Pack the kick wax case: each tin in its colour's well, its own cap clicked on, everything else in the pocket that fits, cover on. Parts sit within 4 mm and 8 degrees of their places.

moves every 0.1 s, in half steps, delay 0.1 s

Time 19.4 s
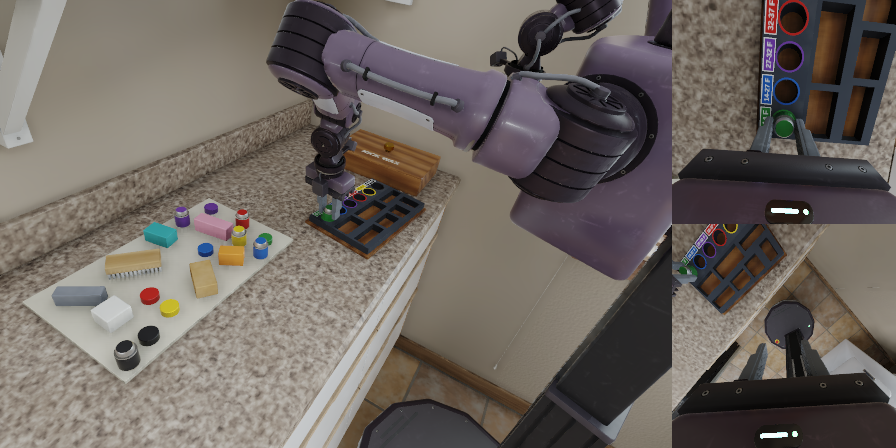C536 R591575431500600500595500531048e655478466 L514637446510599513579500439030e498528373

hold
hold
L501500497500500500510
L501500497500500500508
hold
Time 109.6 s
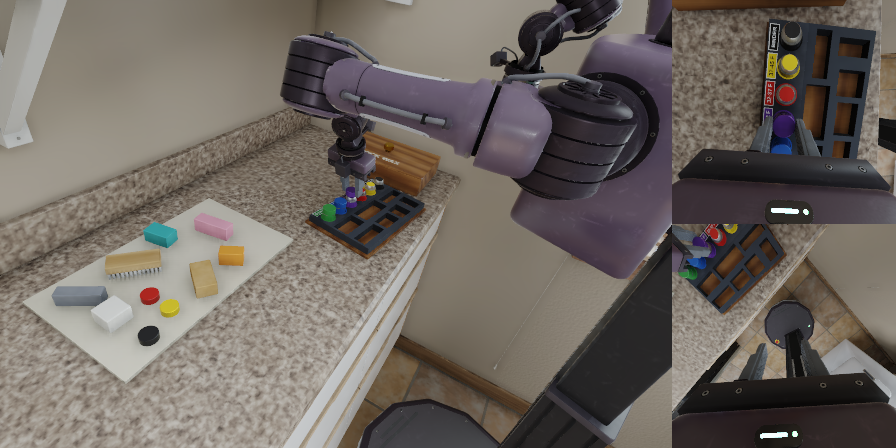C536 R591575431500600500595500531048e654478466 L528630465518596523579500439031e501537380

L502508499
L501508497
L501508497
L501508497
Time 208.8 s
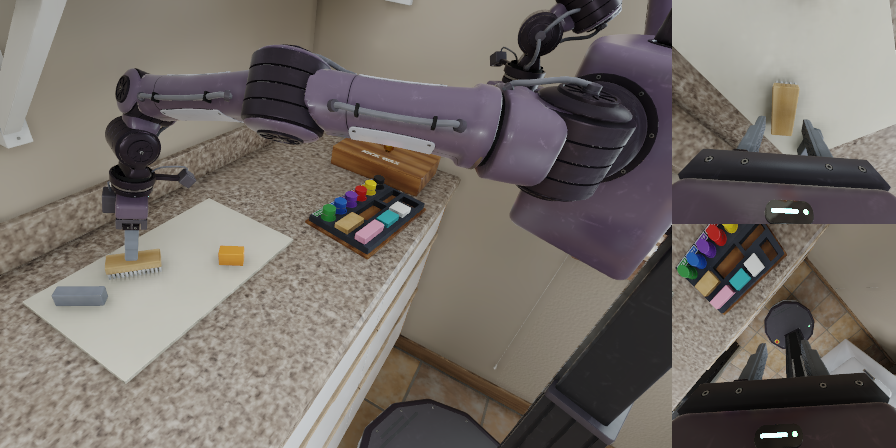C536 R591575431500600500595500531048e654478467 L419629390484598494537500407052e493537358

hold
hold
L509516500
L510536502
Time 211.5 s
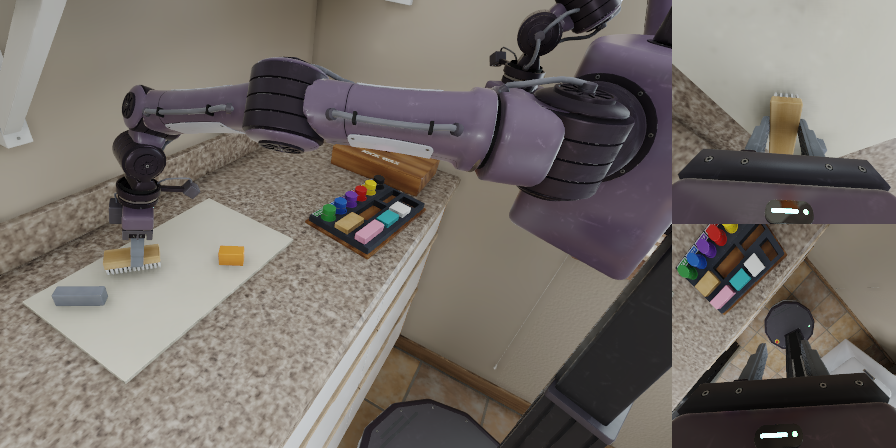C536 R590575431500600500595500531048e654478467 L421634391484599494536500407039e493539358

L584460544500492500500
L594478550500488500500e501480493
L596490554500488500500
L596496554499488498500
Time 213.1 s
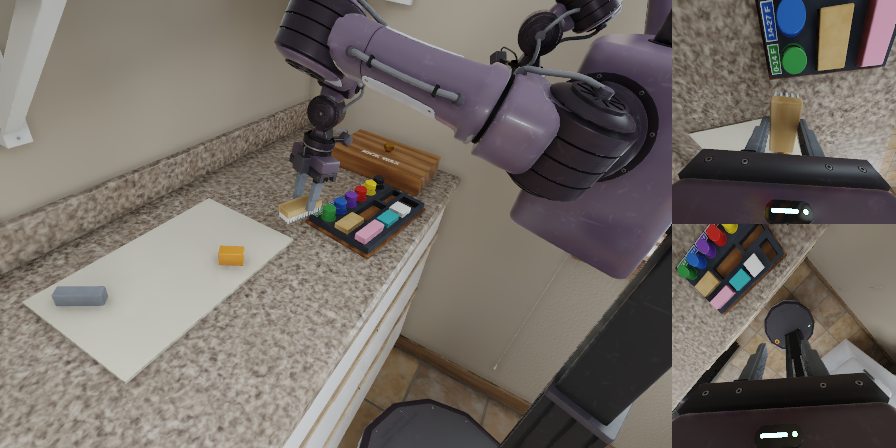C536 R591576431500600500595500531048e654478467 L500624436487598488566500425039e501523378

L593496553500488500500e551494572
L593496553500488500500e558494571
L593496553500488500500e557506565
L592500551502488499500e562508562
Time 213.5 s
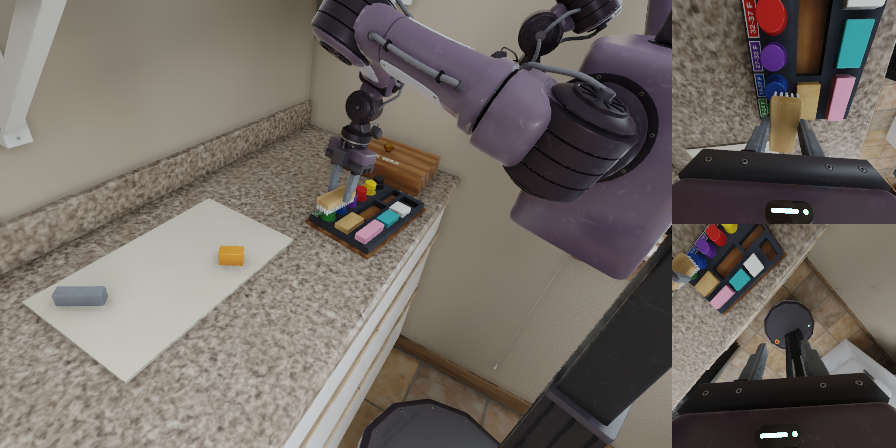C536 R591575431500600500595500531048e654478466 L520623448488598487573500431039e512520393

L588514547502488499500e568512561
L579526542500490500500e564524552
L551536525e544532536
L521536509e521532518
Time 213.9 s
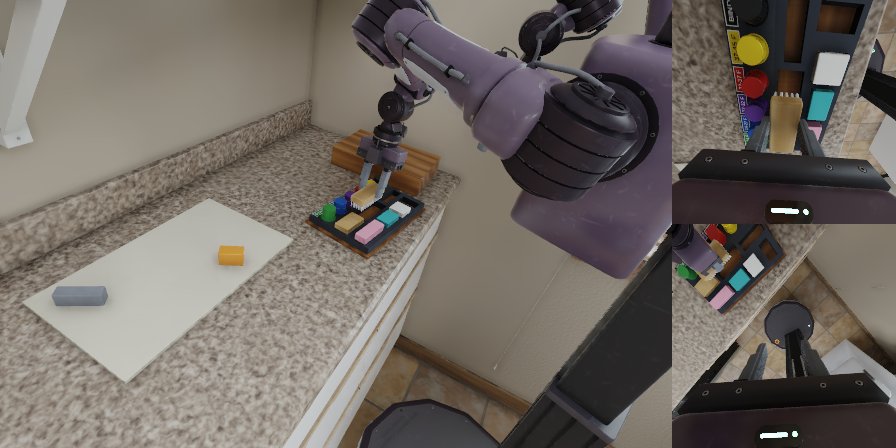C536 R591575432500600500595500531048e654478466 L540626459489598486579500438039e526524406

L503522501e508516507
L498508496502500499500
hold
hold
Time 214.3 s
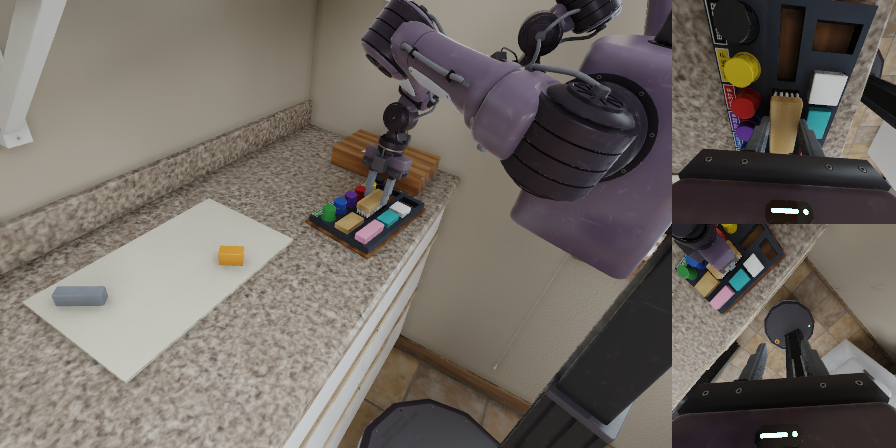C536 R591576432500600500595500531048e654478466 L542632461489598486579500439039e528527408

hold
hold
hold
hold
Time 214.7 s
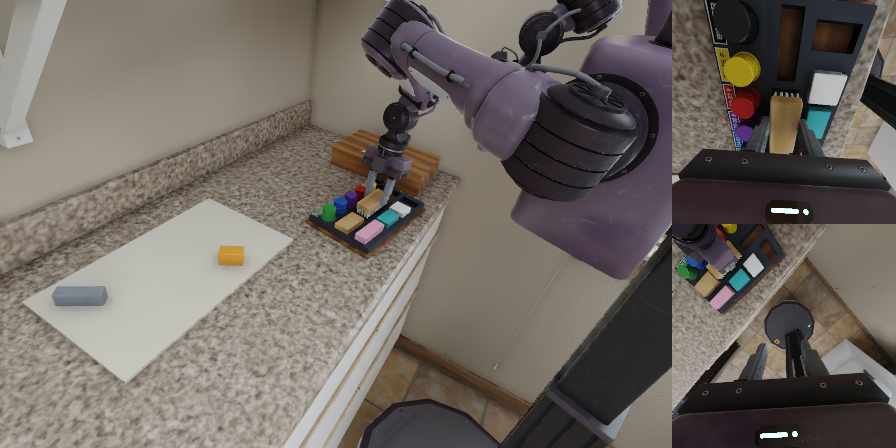C536 R591575432500600500595500531048e654478467 L543632461489598486579500439039e528527408

hold
hold
L497498495
L495500494
hold
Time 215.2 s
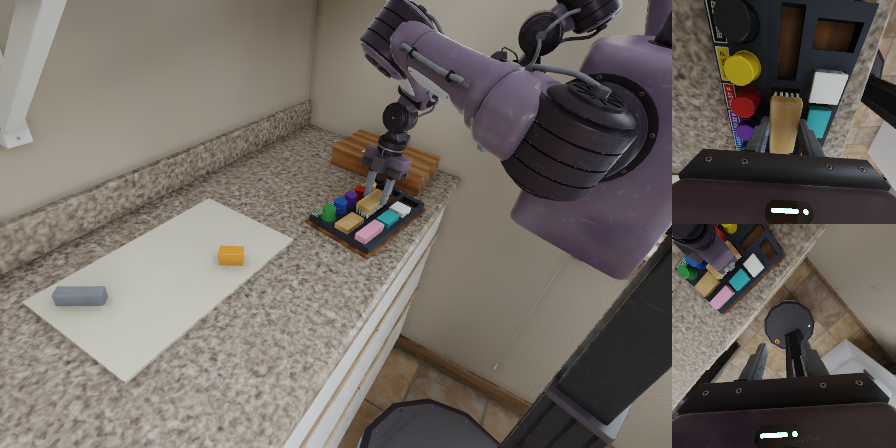C536 R591575432500600500595500531048e654478467 L542632460489598486579500439039e528527408

hold
hold
L501500497
L501504497
L501508497
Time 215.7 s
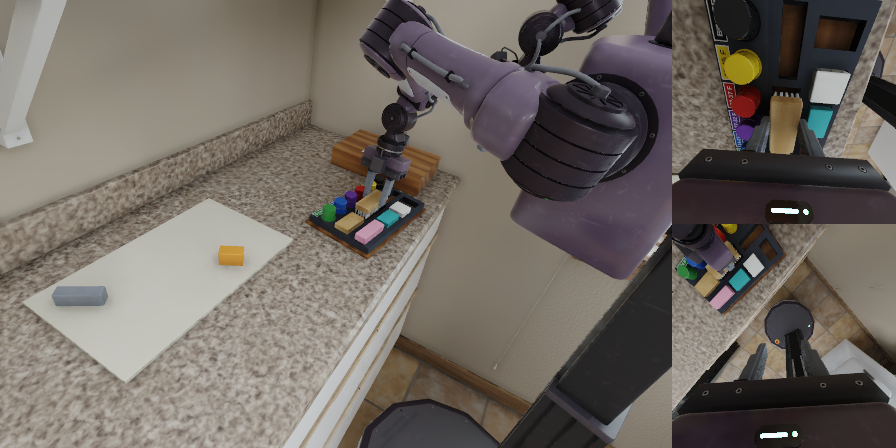C536 R591575432500600500595500531048e654478467 L542632460489598486579500439039e528527408

L501508497
L500510496
L500514496
L500514496
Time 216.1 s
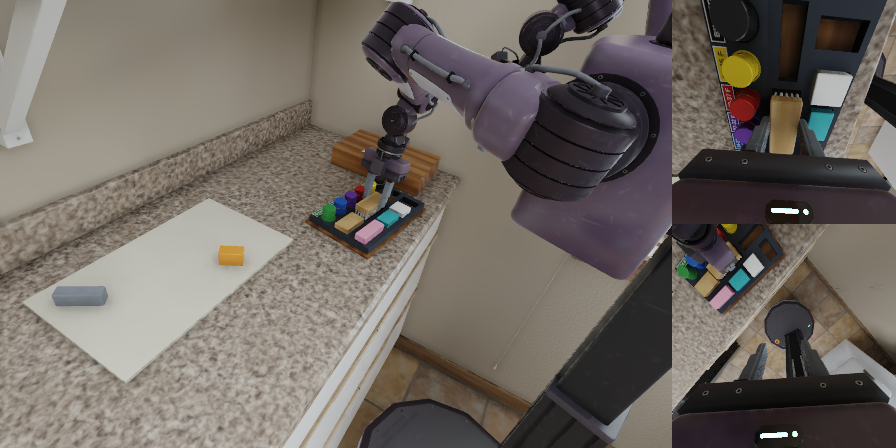C536 R591575432500600500595500531048e654478467 L542634461489598486579500438039e529529409

L497514495
L497514495
L499512494
L499510494
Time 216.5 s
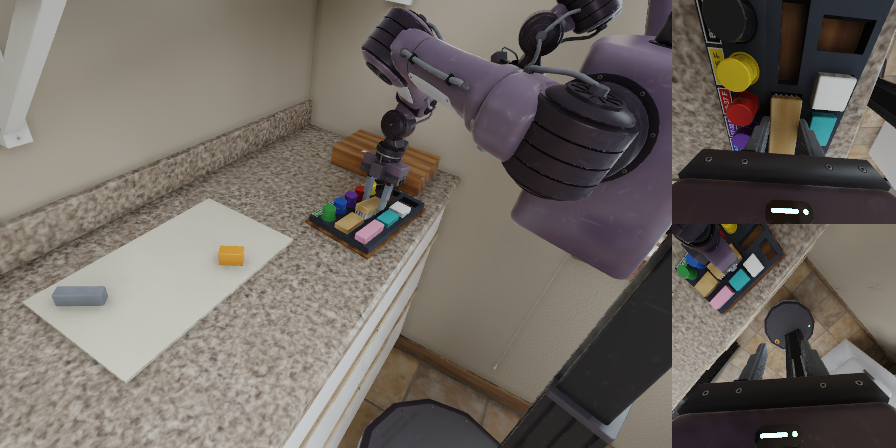C536 R591576432500600500595500531048e654478466 L542636461489598486579500438039e529530409

hold
hold
L499498494
L499486494
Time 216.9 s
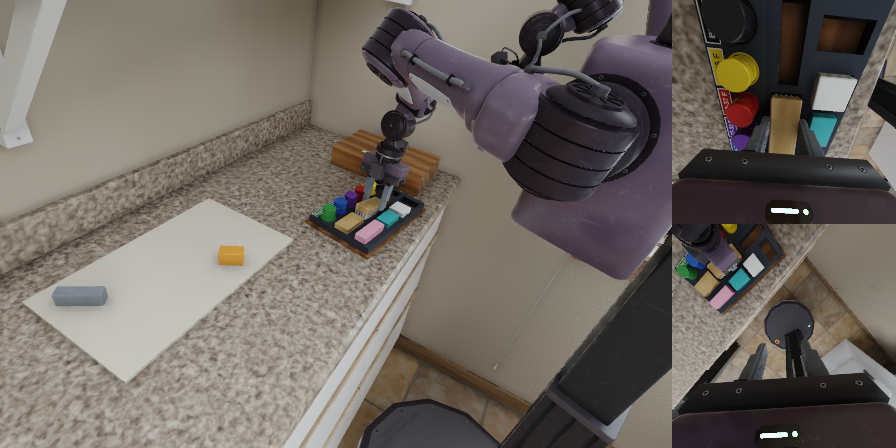C536 R591576432500600500595500531048e654478467 L542636461489598486579500438039e529531409

L497474495
L500472496
L503482496
hold
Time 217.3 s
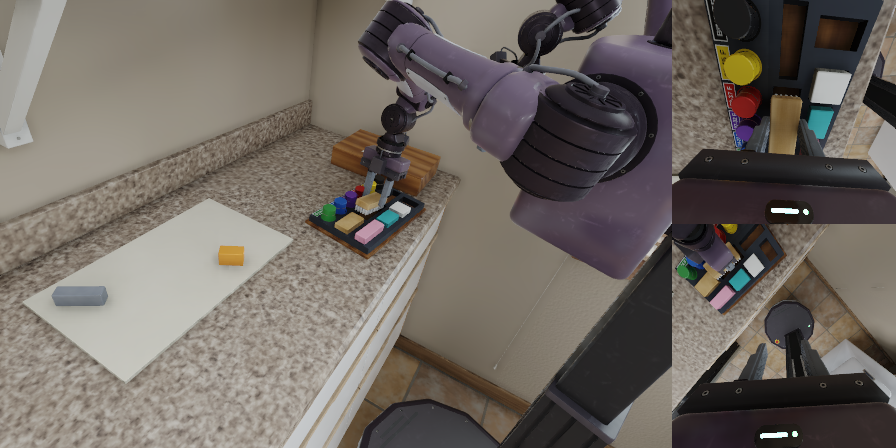C536 R591575432500600500595500531048e654478466 L542632460490599487579500439039e528528408

hold
hold
hold
hold
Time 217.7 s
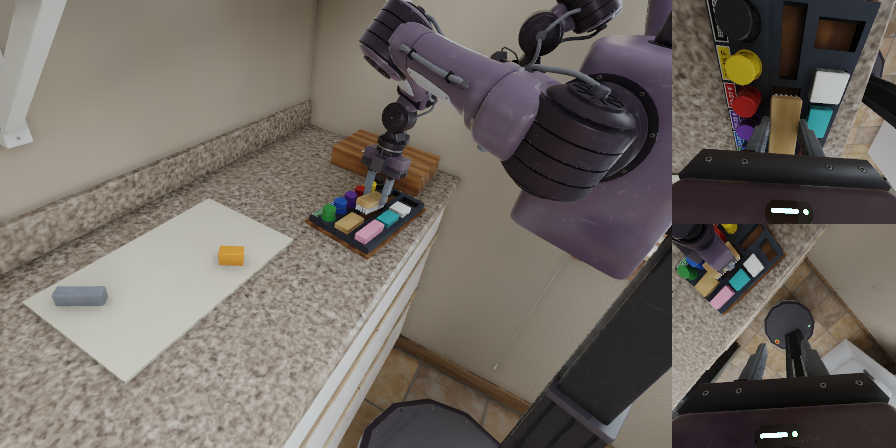C536 R591575432500600500595500531048e654478467 L542632461489598486579500439039e528528408

L500496496
hold
hold
hold
L501502497510500493500
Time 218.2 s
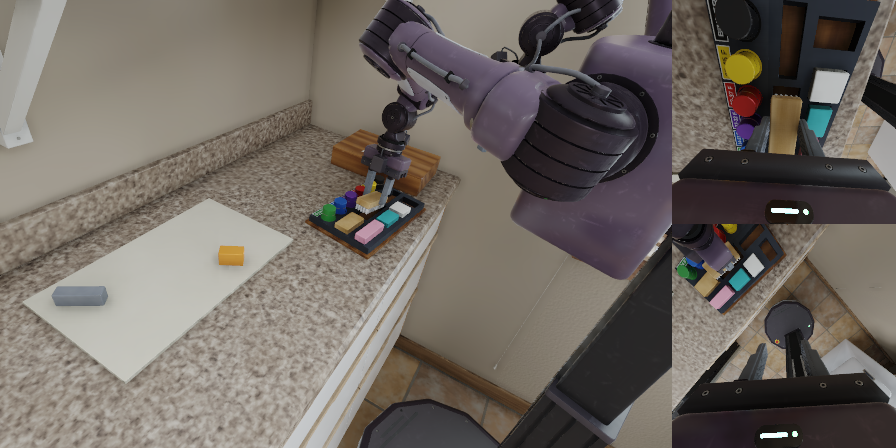C536 R591575432500600500595500531048e654478467 L542631460489598486579500439039e528527408

L503508501526500480500
L503508501527500479500
L501506497517500489500
L501508497505500497500
